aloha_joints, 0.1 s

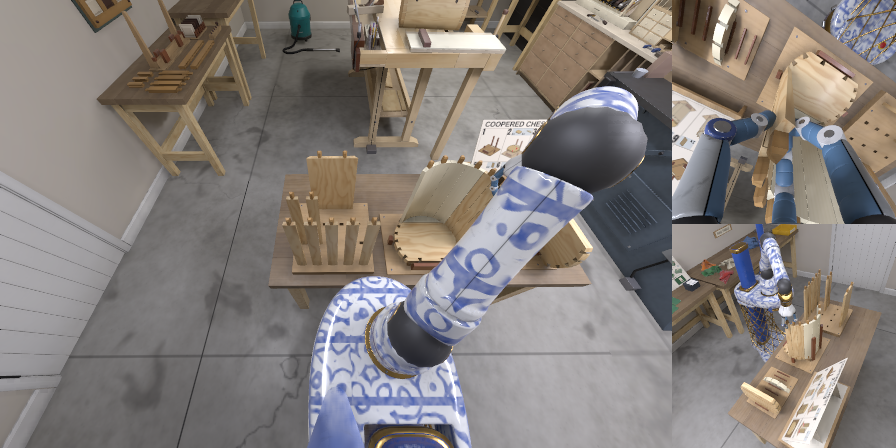R joints 38 30 -5 85 2 63 -133, 443 -347 329, 1 -4 -100, 0 100 -4, 6, tips 0 -18 146, 2 5 144, -8 6 143. Torso joints 581. Base. Head 0 58. Camera 9 151 861, 53 0 -85, 0 -100 0
[0.664, 0.523, -0.090, 1.489, 0.029, 1.095, -2.328, 0.05, 0.000, -0.018, 0.146, 0.002, 0.005, 0.144, -0.008, 0.006, 0.143, 0.581, 0.000, 0.000, 0.000, 0.001, 1.013]

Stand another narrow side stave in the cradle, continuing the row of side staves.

[0.665, 0.527, -0.089, 1.494, 0.030, 1.089, -2.329, 0.00, 0.000, -0.002, 0.138, -0.012, -0.007, 0.132, 0.005, -0.003, 0.135, 0.581, 0.000, 0.000, 0.000, 0.002, 1.013]
